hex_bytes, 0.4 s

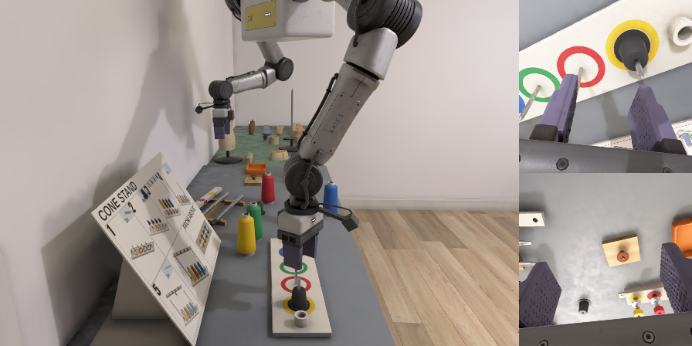R -152 286 1526, 0 100 0, 14 0 99, 94. L 80 391 711, 0 100 0, -59 0 -81, 50. Base. Camera 497, 0 29 96, 100 1 0

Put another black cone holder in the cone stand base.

8008008008008008000006213E676B7EF81398A66E800800800
